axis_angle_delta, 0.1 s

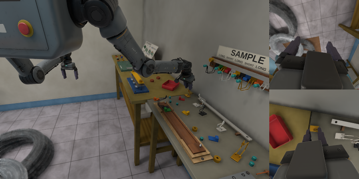R 525 -707 906, 30 -32 -90, -73 -68 0, 26. L 505 238 936, 0 0 -100, 0 -100 0, 94. Base. Camera -493 -440 1387, 88 13 -46, 15 -99 0

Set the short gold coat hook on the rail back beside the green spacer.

right position: 0.4 -0.4 -1.2
left position: 0.0 0.0 0.0
base: 0.0 0.0 0.0
